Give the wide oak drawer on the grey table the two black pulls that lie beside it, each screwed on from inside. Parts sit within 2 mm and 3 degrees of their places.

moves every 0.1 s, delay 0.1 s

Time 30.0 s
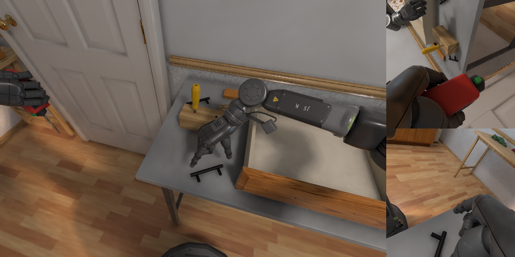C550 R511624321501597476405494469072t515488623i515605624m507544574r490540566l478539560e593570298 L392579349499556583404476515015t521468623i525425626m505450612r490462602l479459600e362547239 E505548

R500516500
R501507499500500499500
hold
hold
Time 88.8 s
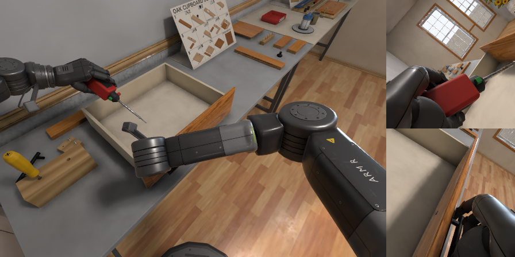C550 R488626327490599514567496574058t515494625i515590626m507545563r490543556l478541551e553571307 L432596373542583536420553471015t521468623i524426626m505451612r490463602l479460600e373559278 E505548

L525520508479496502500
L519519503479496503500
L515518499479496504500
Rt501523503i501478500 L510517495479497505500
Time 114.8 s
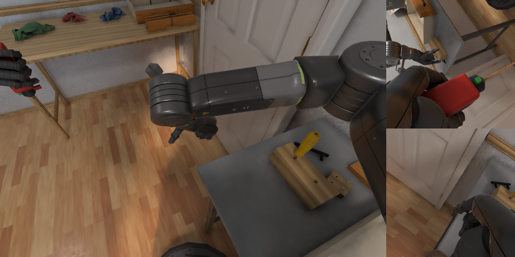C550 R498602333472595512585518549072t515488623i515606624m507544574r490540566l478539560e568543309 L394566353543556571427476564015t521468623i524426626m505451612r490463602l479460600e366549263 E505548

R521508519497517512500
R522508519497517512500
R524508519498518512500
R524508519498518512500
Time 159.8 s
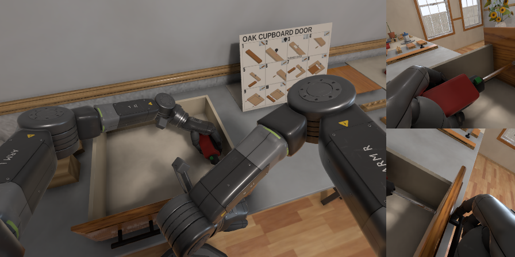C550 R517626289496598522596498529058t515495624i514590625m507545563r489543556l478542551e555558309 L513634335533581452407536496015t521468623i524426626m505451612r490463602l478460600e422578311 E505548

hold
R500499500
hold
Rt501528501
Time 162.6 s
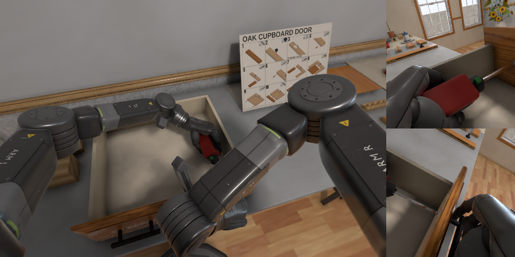C550 R517626290496597522596498529058t514495624i514590625m507545563r489543556l478542551e555558309 L513634336533581452407535496015t521468623i524426626m505451612r490463602l478460600e422578312 E505548

R501499499 L501498500
L498496507
R501499499 L493482510504502500500
L485467510508503500500
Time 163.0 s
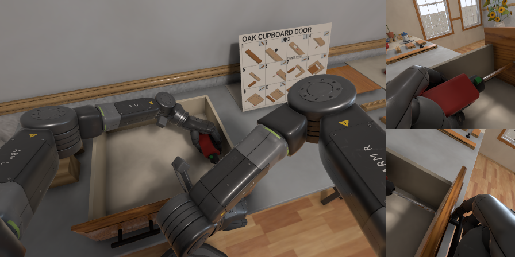C550 R517626290495597522596498529058t516495624i515590626m507545563r489543556l478542551e554558310 L512633338532582452407536498015t521468623i524426626m505451612r490463602l478460600e423577313 E505548

L475457510514505499500
L465456510517506499500l502502499
L458459512519507499500
L455463512519508499500
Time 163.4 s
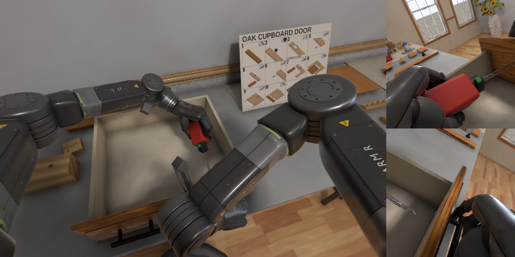C550 R517626290495597522596498529058t516495624i515590625m507545563r489543556l478542551e555558310 L500618343531589467407536511015t521468623i524426626m505451612r490463602l479460600e411566312 E505548

L453468513520508499500
L453470512519508499500
L453471512519508500500
L453471511519508500500
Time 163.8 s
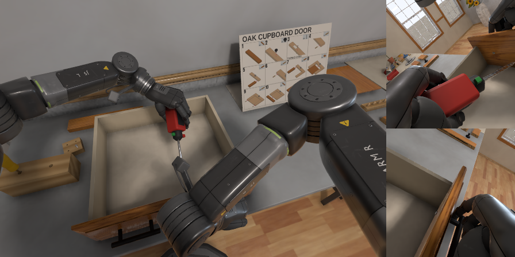C550 R517626290495597522596498529058t515495624i515590625m507545563r489543556l478542551e555558310 L483607348530595488410532529015t521468623i524426626m505451612r490463602l479460600e399559306 E505548

Rt503528501i502473498 L452472510520508500500
L451473509520507499500
L452472508519508499500e474485478
L452470506519508499500
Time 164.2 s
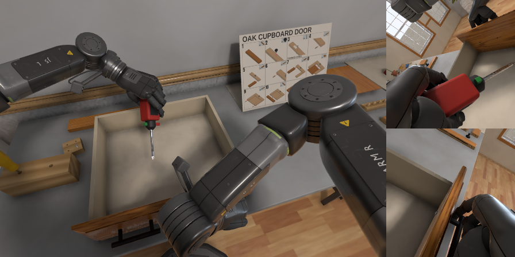C550 R517626290495597522596498529058t516495624i515590625m507545563r489543556l478542551e555558310 L464598353531595510414523545015t521468623i524426626m505451612r490463602l479460600e389554299 E505548

L452466502519508500500
L452465497519508500500
L454462489517508499500
L454464483516507499500
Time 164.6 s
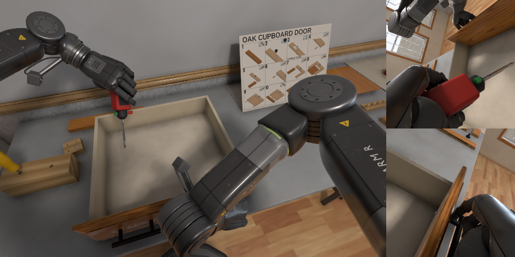C550 R517626290495597522596498529058t516495624i515590625m507545563r489543556l478542551e555558310 L446586354534589529419511558015t521468623i524426626m505451612r490463602l479460600e379550289 E505548

L452471480517507499500
L448482481518507499500
L444494487519507498500
L443503494519506498500
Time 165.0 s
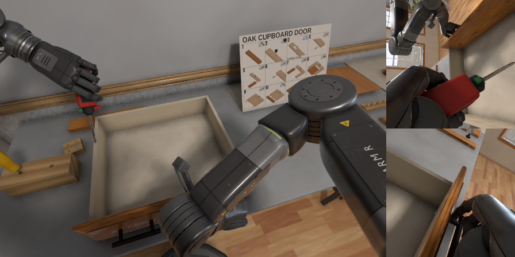C550 R517626290495597522596498529058t516495624i515590625m507545563r489543556l478542551e556558310 L427578348539580546425498566015t521468623i524426626m505451612r490463602l479460600e370549273 E505548

L444512500519505498500
L445517503519505498500
L450525504519506499500
L457529504517505499500
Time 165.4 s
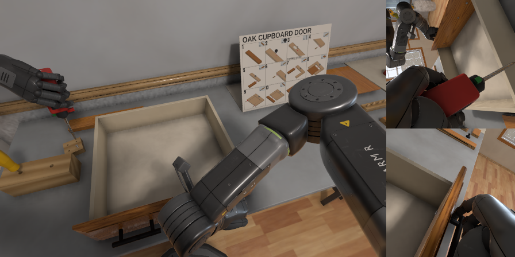C550 R517626290495597522596498529058t516495624i515590625m507545563r489543556l478542551e556558310 L409582349544567560429486569015t521468623i524426626m505451612r490463602l479460600e367551265 E505548

L471530503513504499500
L484525502508502500500
L496514500504501501500
L500505499
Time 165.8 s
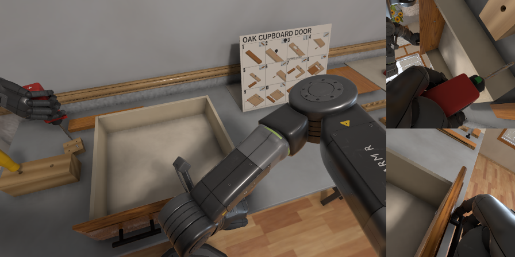C550 R518626290495597522596498529058t516495624i515590625m507545563r489543556l478542551e556558310 L399593351548556567432476569015t521468623i524426626m505451612r490463602l479460600e366553261 E505548

L501499499
hold
Rt501528501
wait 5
L502505499
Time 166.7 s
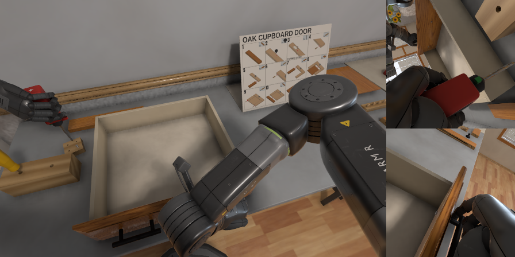C550 R517626290495597522596498529058t515495624i515590625m507545563r489543556l478542551e556558310 L399594351548556568432475569015t521468623i524426626m505451612r490463602l479460600e365553261 E505548

L502511498500500500500
L502513498
L501509498
L501506499
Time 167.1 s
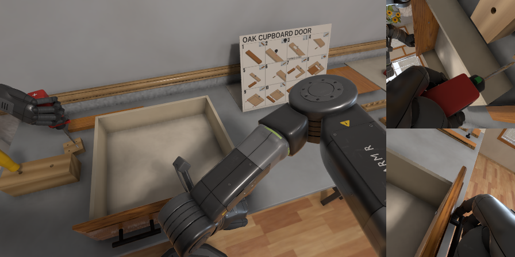C550 R517626290495597522596498529057t515495624i515590625m507545563r489543556l478542551e556558310 L399598350548556568432475569015t521468623i524426626m505451612r490463602l479460600e365554261 E505548

L501506499
L501506499
L501505499
L500504499
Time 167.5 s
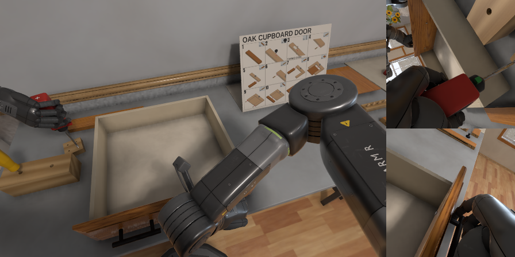C550 R517626291495597522596498529058t516495624i515590625m507545563r489543556l478542551e556558310 L399600350548555568432475569015t521468623i524426626m505451611r490463602l478460600e365554261 E505548

hold
hold
L501501500
L501495500
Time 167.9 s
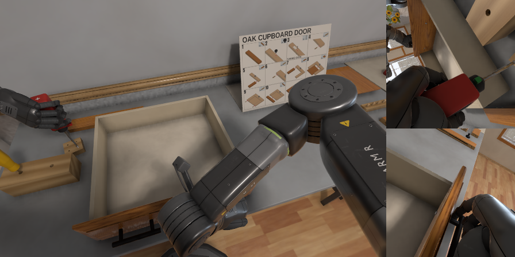C550 R517626290495597522596498529058t516495624i515590625m507545563r489543556l478542551e556558310 L399601350548556568432475569015t521468623i524426626m505451611r490463602l478460600e365555261 E505548

L501487500
L501478500
L501473499
L501472499
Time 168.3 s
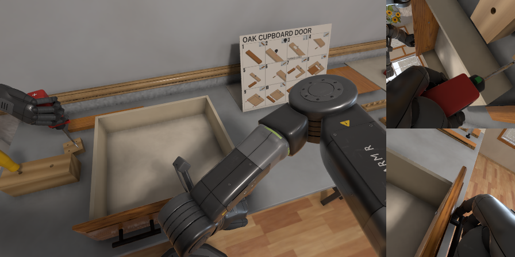C550 R517626290495597522596498529058t515495624i515590625m507545563r489543556l478542551e556558310 L399595350548556568432475569015t521468623i524426626m505451612r490463602l479460600e365554260 E505548

L501475499
L501482499
hold
hold
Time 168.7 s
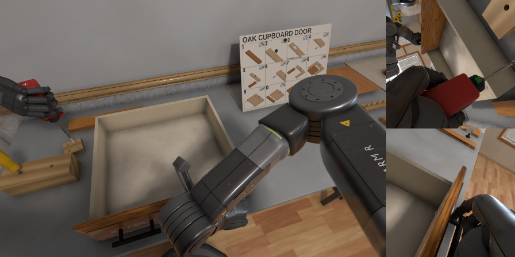C550 R517626290495597522596498529058t515495624i515590625m507545563r489543556l478542551e556558310 L399588350548556568432475569015t521468623i524426626m505451612r490463602l479460600e365553260 E505548

hold
L503488500499500500500
L506477500496499500500
L514465502491498501500e503492513
L524463502485497502500
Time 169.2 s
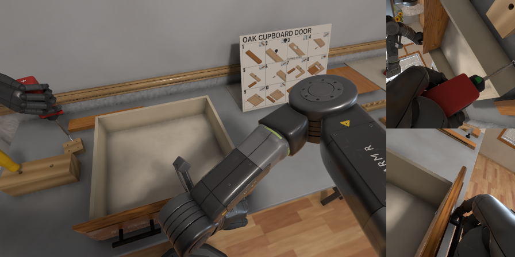C550 R517626290495597522596498529057t515495624i515590625m507545563r489543556l478542551e556558310 L400584350548558567431477569015t521468623i524426626m505451612r490463602l479460600e366552262 E505548

L534468504482497503500
L540479504480496502500
L544490504479496502500
L544499503478495502500
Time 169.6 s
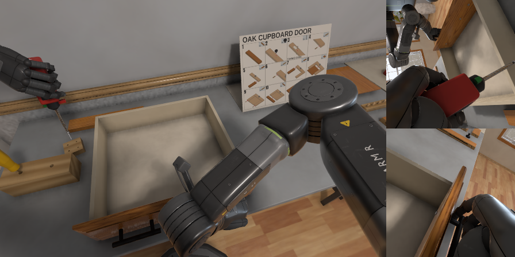C550 R517626290495597522596498529058t515495624i515590625m507545563r489543556l478542551e556558310 L412574351543573553429491569015t521468623i524426626m505451612r490463602l479460600e370549272 E505548

L545507503479495502500
L545513503479494502500
L546519502480494503500e516501525
L546524500480493503500e516501524
